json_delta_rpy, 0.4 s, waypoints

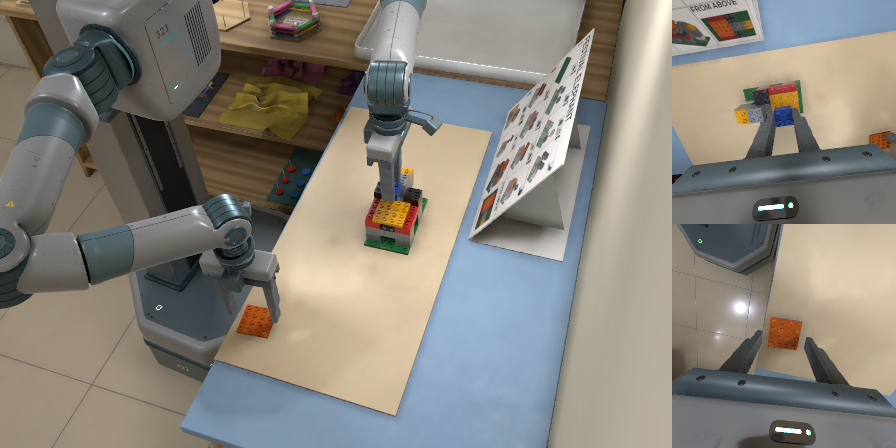R 466 -388 49, 0 0 -100, 98 19 0, 78. L 622 -79 144, 0 1 -100, 10 -100 -1, 30. Camera 1011 -942 1142, -34 56 -76, 90 43 -8

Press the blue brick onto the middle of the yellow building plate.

{"right": {"position": {"x": 0.2, "y": 0.7, "z": 0.5}}, "left": {"position": {"x": -1.2, "y": -2.3, "z": -10.1}, "rotation": {"roll": -0.5, "pitch": 0.0, "yaw": 0.7}, "grip": 0.16}}
